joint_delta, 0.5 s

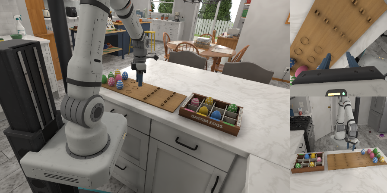R joints -74 13 119 -1 48 52, 178 409 93, 1 -1 -100, 38 -93 1, 50. Torso joints 508. Base. Camera 322 -434 475, -11 87 -48, 99 15 6

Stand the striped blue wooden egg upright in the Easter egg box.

R357532452507516638500 B500500500
